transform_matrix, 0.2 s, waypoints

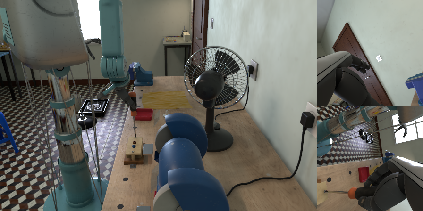R 102 -542 196, 47 -9 -88, 18 98 0, 22, tips 15 28 124, 21 64 125, 3 66 125. L 365 306 223, 71 -22 -67, -70 -10 -71, 96, tips 15 12 123, 21 -106 124, 4 -106 125. Base. Camera -335 -1312 577, 54 74 -41, 80 -60 -2
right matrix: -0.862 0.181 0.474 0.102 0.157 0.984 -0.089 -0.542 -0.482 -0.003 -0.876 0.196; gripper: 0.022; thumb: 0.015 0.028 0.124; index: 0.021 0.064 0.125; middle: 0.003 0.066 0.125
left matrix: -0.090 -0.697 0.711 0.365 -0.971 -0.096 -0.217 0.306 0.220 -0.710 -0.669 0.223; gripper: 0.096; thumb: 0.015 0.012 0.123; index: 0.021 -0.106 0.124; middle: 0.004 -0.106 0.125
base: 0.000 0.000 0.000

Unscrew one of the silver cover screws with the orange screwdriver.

right matrix: -0.861 0.190 0.472 0.103 0.165 0.982 -0.094 -0.542 -0.482 -0.003 -0.876 0.203; gripper: 0.007; thumb: 0.018 0.047 0.119; index: 0.020 0.050 0.121; middle: 0.004 0.061 0.123
left matrix: -0.090 -0.697 0.711 0.365 -0.971 -0.096 -0.217 0.305 0.219 -0.710 -0.669 0.223
